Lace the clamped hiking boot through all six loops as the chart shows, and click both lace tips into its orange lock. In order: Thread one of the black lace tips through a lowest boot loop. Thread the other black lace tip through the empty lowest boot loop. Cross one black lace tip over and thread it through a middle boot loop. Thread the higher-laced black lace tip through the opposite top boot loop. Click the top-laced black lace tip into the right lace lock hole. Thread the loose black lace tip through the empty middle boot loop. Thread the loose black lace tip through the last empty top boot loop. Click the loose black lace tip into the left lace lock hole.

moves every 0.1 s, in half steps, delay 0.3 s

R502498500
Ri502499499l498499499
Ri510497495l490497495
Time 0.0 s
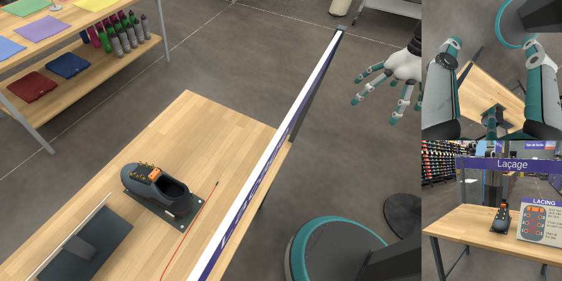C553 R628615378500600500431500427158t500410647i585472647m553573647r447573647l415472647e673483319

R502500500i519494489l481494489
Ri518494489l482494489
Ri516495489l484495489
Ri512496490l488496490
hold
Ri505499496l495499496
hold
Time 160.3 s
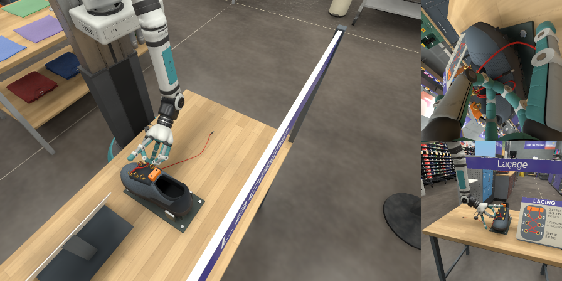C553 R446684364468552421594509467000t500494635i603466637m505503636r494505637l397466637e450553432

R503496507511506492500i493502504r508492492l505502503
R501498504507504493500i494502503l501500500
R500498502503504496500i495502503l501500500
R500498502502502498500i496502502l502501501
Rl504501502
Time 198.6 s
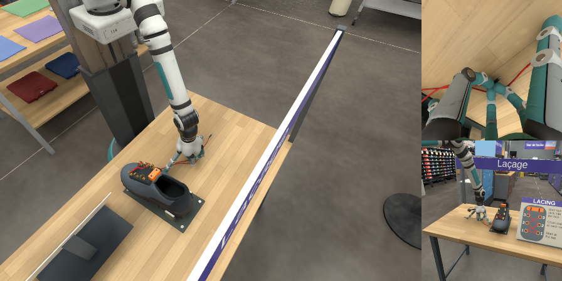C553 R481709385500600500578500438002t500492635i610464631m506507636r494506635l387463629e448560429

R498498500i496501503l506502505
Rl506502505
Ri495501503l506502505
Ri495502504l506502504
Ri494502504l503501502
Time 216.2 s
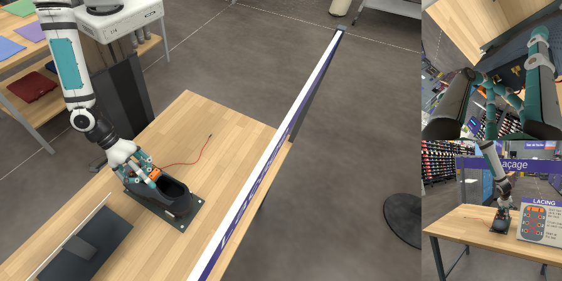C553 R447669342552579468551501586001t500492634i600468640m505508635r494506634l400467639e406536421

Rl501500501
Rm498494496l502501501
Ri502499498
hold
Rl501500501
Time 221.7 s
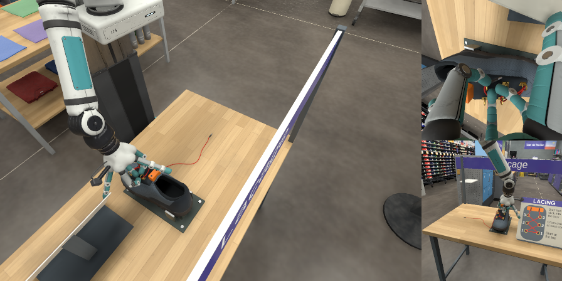C553 R443672342536592485484522596014t500485633i613463629m509511633r491513633l387464629e409539420

hold
R500500502502500500500
R502498502506500501500m501501501
R502498502508502503500i499499501
R502498502510502504500
R500498500514504504500
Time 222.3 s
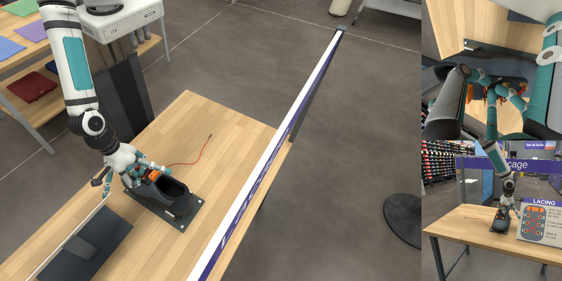C553 R443672342535592485484521596014t500485633i613464629m508512632r491513633l387464629e409539420

R498498502513504506500i499500500
R500498502511502506500i499501501
R500498500510502504500i500501500
R500500502
R500502502
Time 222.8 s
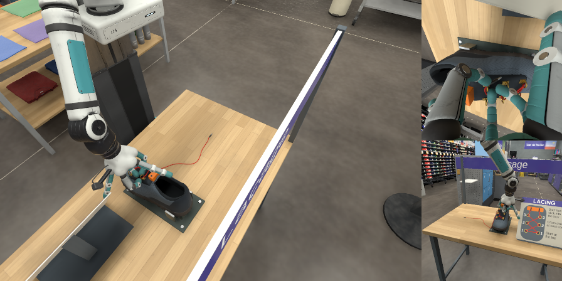C553 R443672342531595494486510598015t500485633i613463629m509512633r491513633l387464629e410542418

R502502500502500500500
hold
hold
Ri502499498
Rm499500500r499499500
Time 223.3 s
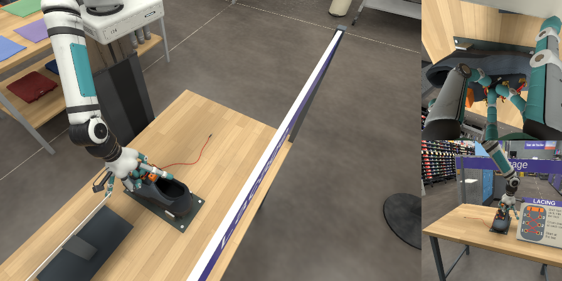C553 R443673342529596499487505599015t500485633i610465632m509512633r492513633l387464629e411545417

hold
Ri504499496m499499500
hold
Rt500504500m498497500r502497500
Rt500505500m497496500r503495500
Rt500505500m497496500
Rt500505500m497495500r503495499
Rt500499500m496495500r504494499
Rt500499500m495494501r504494500
Rt500502499m498499498r502498498
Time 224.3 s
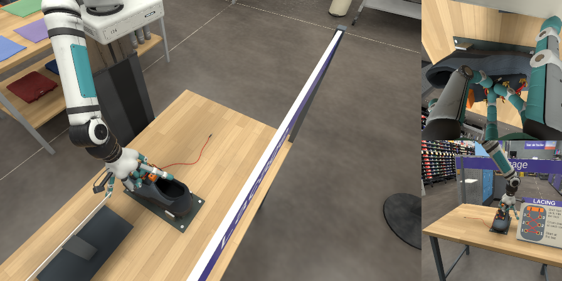C553 R443673342529596499487505599008t500489633i610465632m507510633r493511634l387464629e411545417

Rt500505498i501499499m497498496r503497496l502500501
Rt500506497i499500501m497499495l504501504
Ri497501502m496497496r503496496l505502505
Ri496501503l506502505
Ri496501503
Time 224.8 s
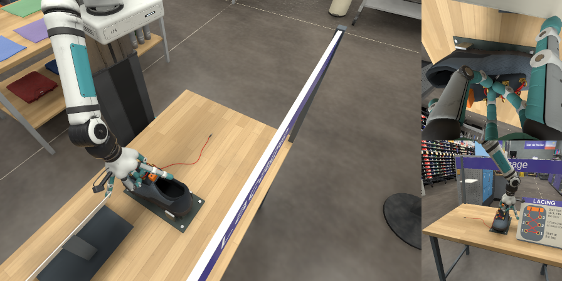C553 R443673342529596499487505599004t500490633i610465632m507506635r494508635l388464630e411545417

Ri494502505
hold
R499498504498502498500
R497496504497508495500i498500501
R495492507497514491500i501499499
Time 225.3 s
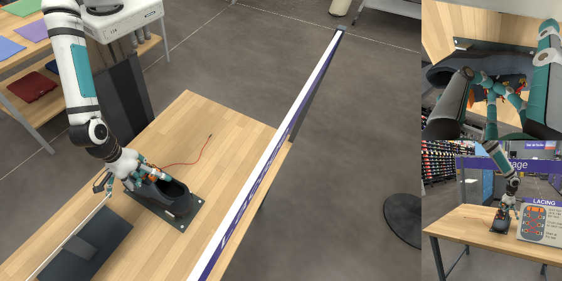C553 R443673342529596499487505599004t500490633i607466634m507507635r494508634l398467639e411545417

R493488509494522485500i501499499
R490486513493526481500i499500500m496497497r502497497l495498496
R486486514495528479500i499500500
R486490514495528479500
R486492514495528479500i499500500l495499496
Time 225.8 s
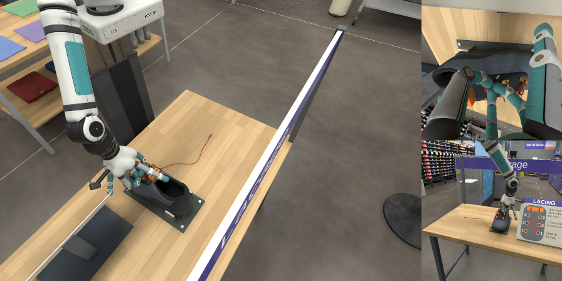C553 R443672343535594493498508600003t500490634i603467637m507507634r494508634l400467640e409541418

R485492516495528479500
R488490514495528477500
R490492513495524481500
R491494509496518487500
R495496507497510491500
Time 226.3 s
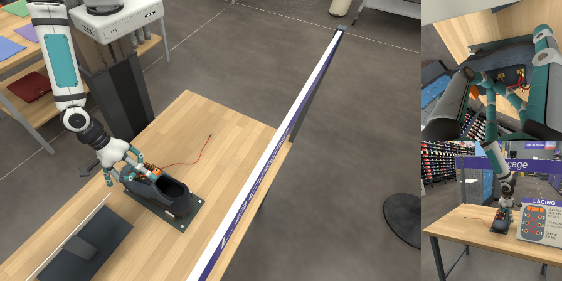C553 R440670345547586480523510597003t500491633i601467638m506508635r494507633l398467638e403535421

hold
hold
hold
hold
hold
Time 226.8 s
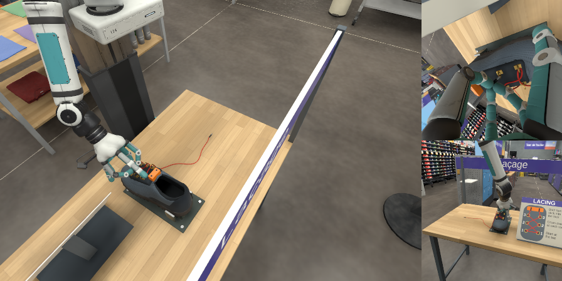C553 R438668347554578469540509591003t500491633i601467638m506508635r493507633l398467638e401533422

hold
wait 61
R497498504i501500500m497496496
R495498503t500504497i499501501m496495495r504497497l498499498
R495498505i497501502l499499499
R495496505i495502504
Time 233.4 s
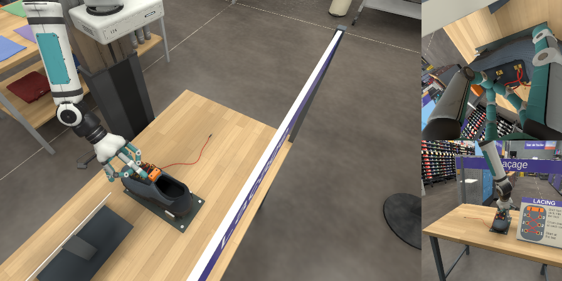C553 R438668347554578469539509591003t500491633i601467638m506508635r493507633l397467638e401533422

R495496505i495502503l499500499
R495498505i496501503l499500499
hold
hold
hold
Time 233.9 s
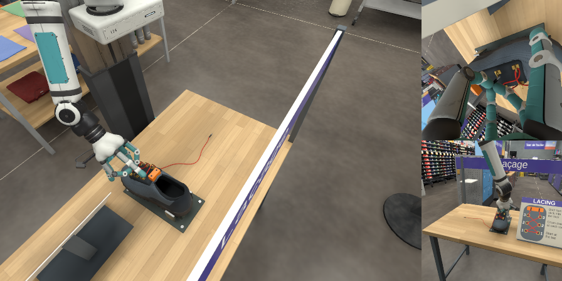C553 R437668348554578469539509591003t500491633i597469641m506508635r494507633l399467639e400533422

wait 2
R491498505502500502500
R479500507501500504500
R464502511501500506500
R453504515501498508500
R447504516502498510500
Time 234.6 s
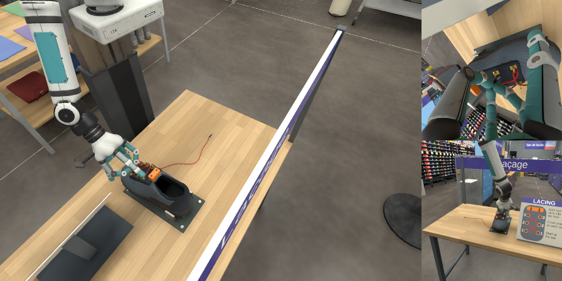C553 R436668348553579470539509592003t500491633i595469643m506508635r494507633l401468641e400533422

R445504516502498510500
R445506516502496510500
R445506518502496510500
R445506518502498510500
R449506516500498510500
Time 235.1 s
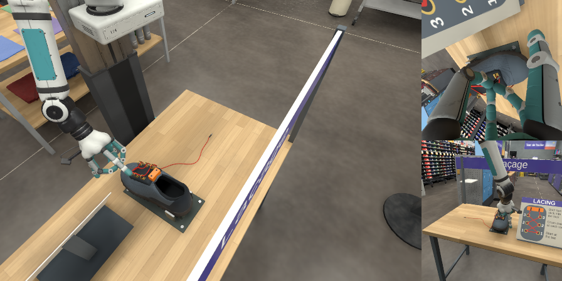C553 R422670352547584472537511592003t500491633i595469643m506508635r494507633l401468641e394531423

R462504512501498508500
R476500508
R487498506502500502500
hold
R500498502
